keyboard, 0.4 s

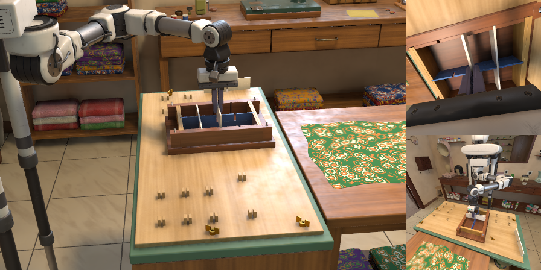R 28 637 1379, 0 100 0, -99 0 -10, 3. Base. Camera 743, -1 46 89, 100 2 0

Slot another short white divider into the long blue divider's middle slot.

> f6 x3
